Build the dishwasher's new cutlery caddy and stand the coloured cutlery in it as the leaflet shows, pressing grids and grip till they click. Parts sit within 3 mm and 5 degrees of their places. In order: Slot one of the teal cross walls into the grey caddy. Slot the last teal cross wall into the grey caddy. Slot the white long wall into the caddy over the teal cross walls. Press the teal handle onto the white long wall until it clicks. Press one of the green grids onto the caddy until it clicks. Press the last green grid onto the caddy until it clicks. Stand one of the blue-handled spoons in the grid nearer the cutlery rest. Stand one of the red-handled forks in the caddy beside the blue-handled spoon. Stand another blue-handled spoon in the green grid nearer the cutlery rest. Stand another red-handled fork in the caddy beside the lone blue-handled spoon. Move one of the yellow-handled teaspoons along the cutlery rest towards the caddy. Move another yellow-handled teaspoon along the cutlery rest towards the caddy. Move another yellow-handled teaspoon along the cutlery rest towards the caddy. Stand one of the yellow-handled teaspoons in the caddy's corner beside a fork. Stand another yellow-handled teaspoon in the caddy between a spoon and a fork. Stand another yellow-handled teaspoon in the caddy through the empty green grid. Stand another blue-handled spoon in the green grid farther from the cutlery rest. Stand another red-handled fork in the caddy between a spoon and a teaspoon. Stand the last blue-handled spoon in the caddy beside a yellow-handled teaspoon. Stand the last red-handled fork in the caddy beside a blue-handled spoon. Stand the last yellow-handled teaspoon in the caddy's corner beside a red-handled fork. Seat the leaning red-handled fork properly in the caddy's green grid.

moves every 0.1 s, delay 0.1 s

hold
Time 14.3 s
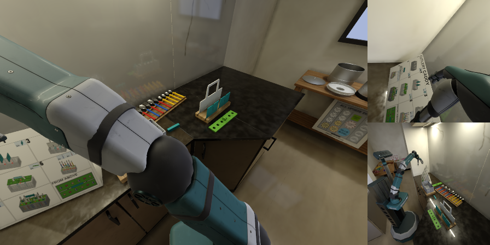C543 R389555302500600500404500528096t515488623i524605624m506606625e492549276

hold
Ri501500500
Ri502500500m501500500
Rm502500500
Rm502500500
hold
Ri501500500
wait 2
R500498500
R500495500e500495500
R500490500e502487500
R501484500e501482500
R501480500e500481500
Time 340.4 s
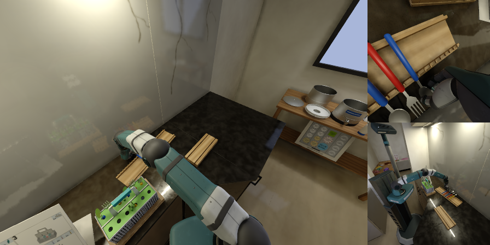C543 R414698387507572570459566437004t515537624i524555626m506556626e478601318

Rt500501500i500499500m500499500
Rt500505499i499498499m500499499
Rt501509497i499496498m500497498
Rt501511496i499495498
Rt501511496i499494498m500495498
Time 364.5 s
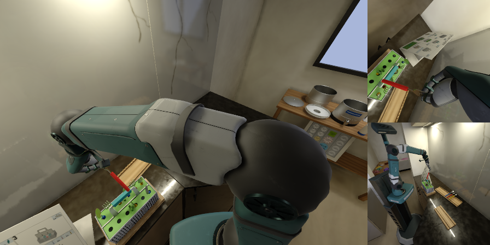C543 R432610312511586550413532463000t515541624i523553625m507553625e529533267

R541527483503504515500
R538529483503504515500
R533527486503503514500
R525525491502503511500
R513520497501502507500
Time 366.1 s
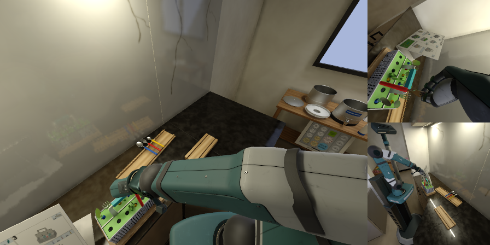C543 R451629306490582556403506475000t515541624i523553625m507553625e551533257

R496505520500505500500
R496505514
R499503507
R500501503
hold
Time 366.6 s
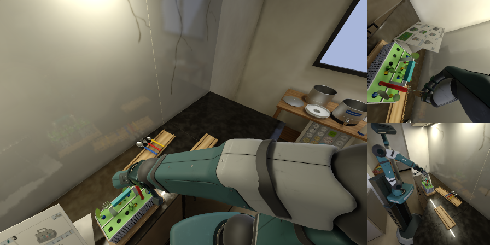C543 R450631312493582557402506479000t515541624i523553625m507553625e546533259

R501500501500500500500
hold
hold
hold
hold
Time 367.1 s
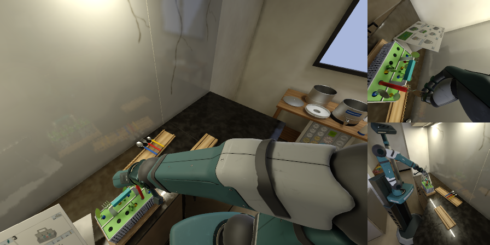C543 R450631313493582557402506479000t515541624i523553625m507553625e546533259

R497502501
R495505502
R496507502
R498506501
R499505500
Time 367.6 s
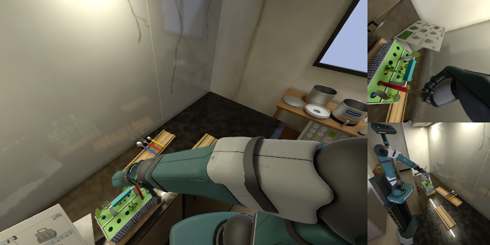C543 R449633313493582557402506479000t515541624i523553625m507553625e542532261

R500504500
hold
hold
R500500499
hold
R500500500
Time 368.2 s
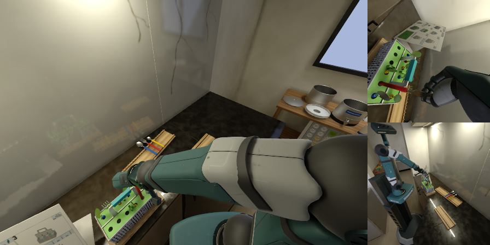C543 R449634313493582557402506479000t515541624i523553625m507553625e541532262

hold
hold
hold
R502504498501498497500
R505509495501495493500
R506512493502493491500
